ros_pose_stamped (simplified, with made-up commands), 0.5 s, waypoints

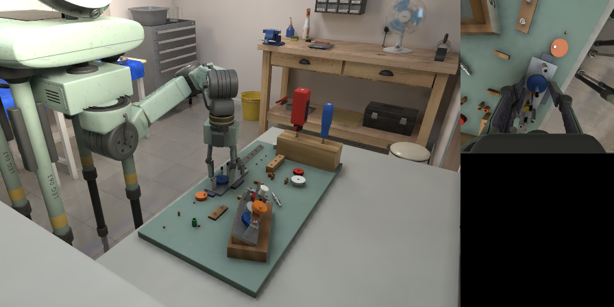R 511 123 914, 0 0 -100, -93 -36 0, 46. Base. Camera 941 -519 1384, -47 75 -47, 84 54 1
pose: {position: {x: 0.5110, y: 0.1225, z: 0.9136}, orientation: {x: 0.825, y: -0.566, z: 0.001, w: 0.001}}
gripper: {position: 0.0458}
base: {forward: 0.0000, left: 0.0000, turn_left: 0.000}

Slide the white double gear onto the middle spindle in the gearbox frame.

pose: {position: {x: 0.5545, y: 0.1543, z: 0.9576}, orientation: {x: 0.760, y: -0.649, z: 0.000, w: 0.001}}
gripper: {position: 0.0505}
base: {forward: -0.0007, left: -0.0003, turn_left: 0.000}
